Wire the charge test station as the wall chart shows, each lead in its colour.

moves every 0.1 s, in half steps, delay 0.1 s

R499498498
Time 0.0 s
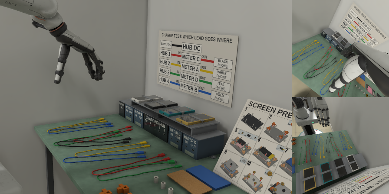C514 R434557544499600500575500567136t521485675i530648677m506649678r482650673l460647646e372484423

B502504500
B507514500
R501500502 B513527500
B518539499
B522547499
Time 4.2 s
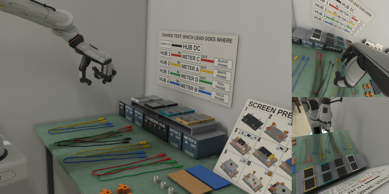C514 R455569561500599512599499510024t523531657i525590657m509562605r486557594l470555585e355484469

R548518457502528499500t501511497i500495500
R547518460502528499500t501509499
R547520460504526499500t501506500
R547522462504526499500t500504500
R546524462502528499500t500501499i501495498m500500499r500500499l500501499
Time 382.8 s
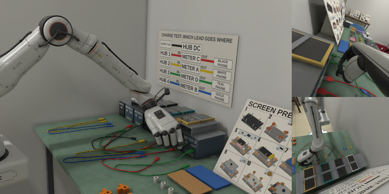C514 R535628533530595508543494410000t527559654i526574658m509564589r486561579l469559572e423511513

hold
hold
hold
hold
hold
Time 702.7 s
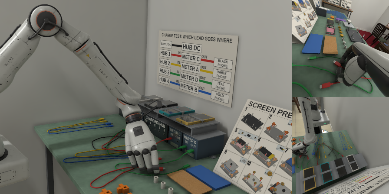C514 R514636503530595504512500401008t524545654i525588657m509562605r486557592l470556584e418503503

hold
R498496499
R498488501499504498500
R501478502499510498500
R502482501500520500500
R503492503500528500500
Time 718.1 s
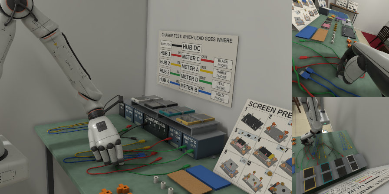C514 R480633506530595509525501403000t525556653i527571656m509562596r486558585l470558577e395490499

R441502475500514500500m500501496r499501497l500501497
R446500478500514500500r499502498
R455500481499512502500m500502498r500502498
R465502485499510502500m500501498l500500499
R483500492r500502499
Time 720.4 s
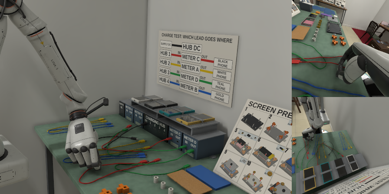C514 R462633499531595504512500401000t525556654i527571656m509564589r486561579l469559572e388487497

R496490530502484499500
R495490528502486499500
R496492522500488500500
R499496513500492500500
hold
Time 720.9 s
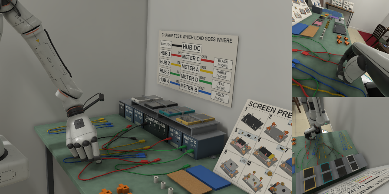C514 R461631507530595507524500403000t525556654i527571656m509564589r486561579l469559572e384486496

hold
hold
hold
hold
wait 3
R500510500
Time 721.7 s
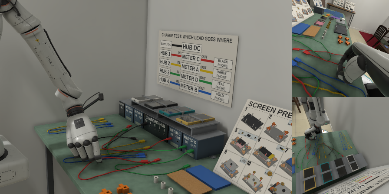C514 R461631507530595508525500403000t525556654i527571656m509564589r486561579l469559572e384486496

R498520501
R498516499t501511494i502490492m500500503r500499502l501499502
Rt500500499i500504498m500498511r500498504l501498504
Rt499492501i498514500m500497512r500497512l501497510
Rt497490502i494515501m499499512r500498507l501498506
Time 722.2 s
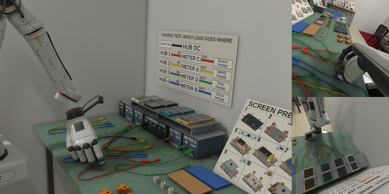C514 R461634507530595508525500403000t526556653i530574655m509562596r486560583l469558575e386487498

Rt499490501i496512501m499501507
Rt499496500i498504500m500501504r500500503l500500502
hold
R502498499t500501500i500499500l500500502
R504490499r500499502l501500502
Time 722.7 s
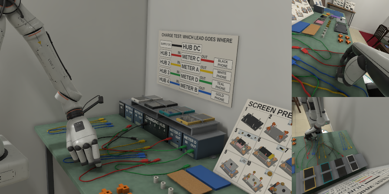C514 R461633507530595508525500403008t524546654i525588656m509562605r486558592l469556583e386487498

R504480501i500499500r500499502
R506470500
R508468500
R506478498
hold
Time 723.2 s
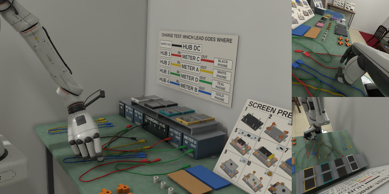C514 R463627508530595508526500403007t524546654i525587656m509562605r486557594l470556584e382485494

hold
R500500500
R504496501t500499500i500501500
R527482507500502500500
R552468515500504500500
R572474521500510500500
R586488526500516500500
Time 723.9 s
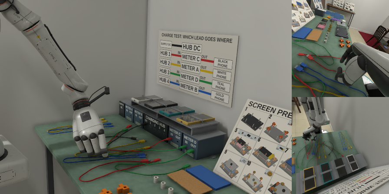C514 R471623510530595508523500403008t524546654i525588656m509562605r486557594l470556584e386486496

R584506524500514500500
R570518520500510500500
R554528514499506498500
R541530511
R521518507
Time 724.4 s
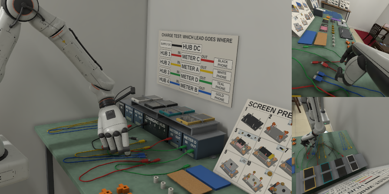C514 R490627515529595504513500401008t524545654i525588656m509562605r486557594l470556584e402494505

R506504500
hold
hold
hold
hold
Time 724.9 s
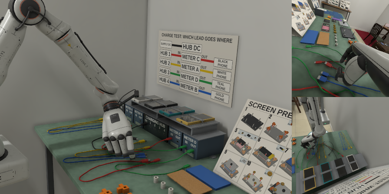C514 R492628516530595504513500401008t524545654i525588656m509562605r486557594l470556584e403495505

R521506507500512500500t500502500i500499500
R541514513500524500500t501504499i501497499m500500497r500500497l500500498
R543520513500526500500t500501500i500499500m499500500r499500500l500500501
R534520509500522500500m500500501r500500501
R520520505501512498500m500500502
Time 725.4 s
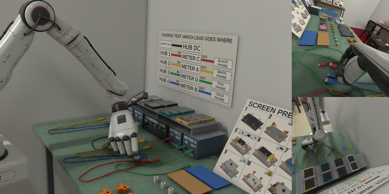C514 R499631518530595500499500400005t525548654i526586656m509562604r486557592l470556583e411501510

R507518502
R500510500t500499500
hold
hold
Ri500499500
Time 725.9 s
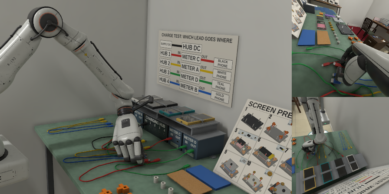C514 R502635519531595498494500400007t524546654i525588656m509562605r486557594l470556585e415505512

R498502499
R498504499
R499498498
hold
hold
hold
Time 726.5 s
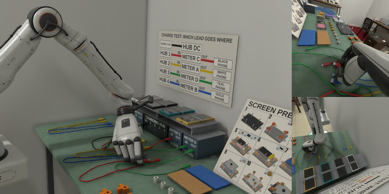C514 R502635518531595498494500400007t524546654i525587657m509562605r486557594l470556585e415505512

Ri499499500
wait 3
R498500501501500502500
R499498502499498502500
R498498507500496500500
R498502507
R499504502
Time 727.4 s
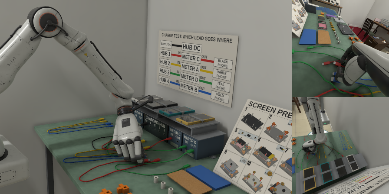C514 R501635520531595499496500400007t524546654i525587657m509562605r486557594l470556585e415505512

hold
R499504498t500499501
Rt500499502
Rt500498502
R499504498498500501500i500499500
Rt500504501i501495500
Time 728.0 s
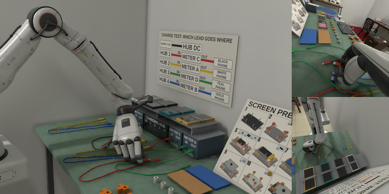C514 R501635520531595499496500400005t525547654i525587657m509562605r486557594l470556585e415505513

hold
Ri500495500
Rt499498501i500498500
Rt499502499i500496498m500500499r500500498l501500498
Ri501495498m500500497r500500497l501500497
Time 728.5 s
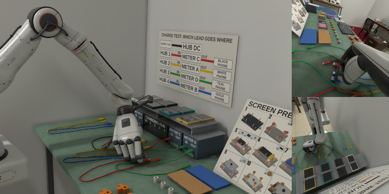C514 R502635520531595499496500400000t525551654i525583657m509562605r486557594l470556585e415505513

R497496497m500500496r500500496
R495486497l500500498
R494476500t500504499m500500498r500501498
R494466500t500505498i500495498m500500498r500501498l500500498
R495472497i501495498m500500496r500501497l500501497
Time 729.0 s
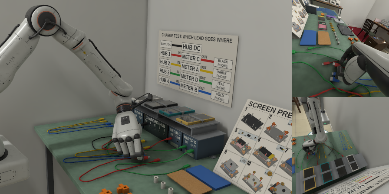C514 R501631520531595499496500400000t525550655i526581657m509562601r486558589l470556581e413502511

Rt500506497i501494497m500500496r499500496l501501497
Rt501507497i502493497m500500496r499501496l501501497
Rt501508497i501492496m500500496r500501496l500501497
hold
R506486507500498500500t500509496i501491495m500501496r500501497l500501497
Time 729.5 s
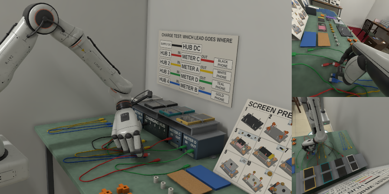C514 R500629520530595499496500400000t525550655i526581657m509562594r486559584l469558576e412502511

R519470515500494500500
R532462526500488500500t501510495i502490495m500501497r499501497l500501497
R540466532501480502500t501509496i502491496m500501497r499502498
R545478535501474502500r500502498
R545490535501468502500t501510495i502490495
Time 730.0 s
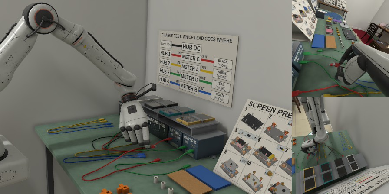C514 R508622527529596502508500400000t524550655i526581657m509563590r485560580l469559573e412502511

R545496535500466500500r500501499
R546496537500466500500t501512494i502489493
R546502537500470500500t501514493i502487492
R548508538500474500500
R545514535502480499500t502516492i503486492m500500501
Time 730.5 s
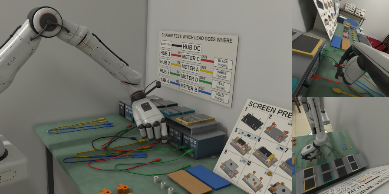C514 R522623539525596510539499408001t524550655i526581657m509564589r486561580l469559572e416506513

R540520532501488498500i503485492r500499501l501500501
R532520524501494498500t502517492m500500502
R524516518i503484491
R517508510t502518491
Ri503483490
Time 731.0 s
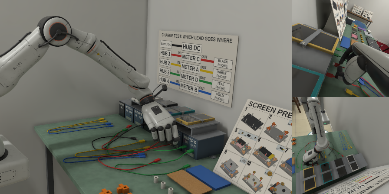C514 R531628545524596512545500410000t525551655i528581658m509564591r486560581l469559573e422513517

Rt501517491i501484490m500500499r499501499
Rt501512494i500488493m500500498r499501498l500501499
Rt502509496i501491495
Rl500500499
hold
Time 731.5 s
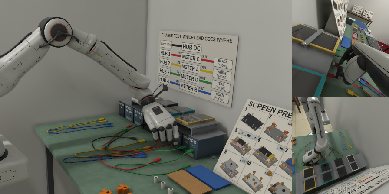C514 R531627545525596512545500410000t524551655i526581657m509564589r485561579l468560572e422513517

hold
R498498501501496502500
R499496502502490506500
R498496501
R498498499502496501500t501510495i501490495
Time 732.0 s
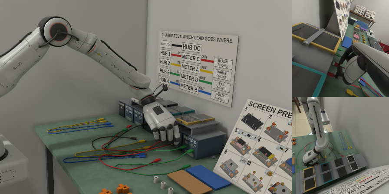C514 R531627545522597514548501413000t525551655i526581657m509564589r485561579l468559572e422512516

Ri501491495
hold
R500496500
hold
hold
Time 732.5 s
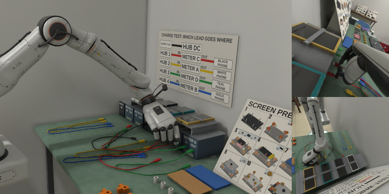C514 R531627546522597515549502413000t524551655i526581657m509564589r485561579l468559572e421512516

R499498498500498500500
R499498498501494502500
hold
hold
hold
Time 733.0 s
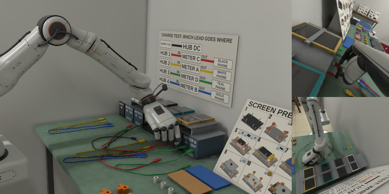C514 R531627546520597515552503414000t524551655i526581657m509564589r485561579l468559572e421511515

R500498500
R503498503
R505498503
R505498505
R505496505
R505496505
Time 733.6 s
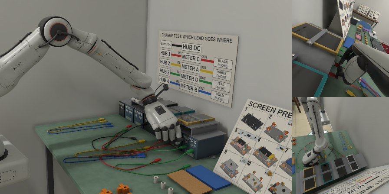C514 R532627547520597515551503414000t524551655i526581657m509564589r485561579l468559572e422512516

R508496506t502512494i502489494
R508496506t503513493i503487493
R506494507t504515492i503485492
Rt504517491i503484491
Rt505519490i503482489
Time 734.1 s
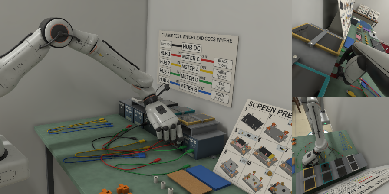C514 R533627547520597515551503414000t523551655i525582658m509564589r485561579l468559572e423513516

Ri504481489
hold
R505496505
R508496508
R511496509
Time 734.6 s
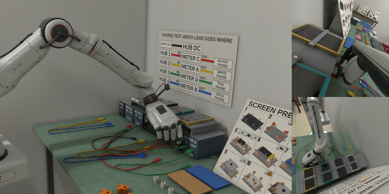C514 R533627547520597515551503414000t523551655i526582658m509564589r485561579l468559572e423513516

R511494511
hold
hold
hold
hold
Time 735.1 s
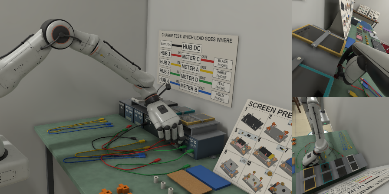C514 R535627548520597515551503414000t522551655i526582658m509564589r485561579l468559572e424514517

hold
hold
hold
hold
R500498500t504514493i502486492
R497498497t501504498i501496498
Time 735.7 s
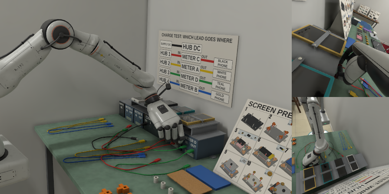C514 R535627548520597515551503414000t523551655i526582658m509564589r485561579l468559572e424514517

R496498495t500499500i500501500
R496500495t500499500i500502500
R487502491501506496500t500497500i500503500
R478502489502512491500t500497500i500503500
R472502489502514491500t500497500i500503500m500499504r500499502l500499502
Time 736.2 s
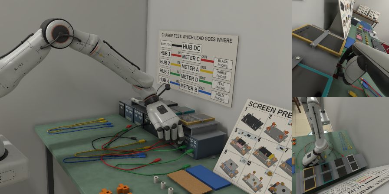C514 R534627547522596515550502413003t524550655i526583658m509564589r485561579l468559572e423513516

R474504491500512492500t500499499i499502499m500498509r501495505l502496504
R486502494498508494500m500497511r500499507l501499506
Rt501500500i500500499m500499510r500499505l502497506
Rm499501507r500502507l501499508
Rm499500503
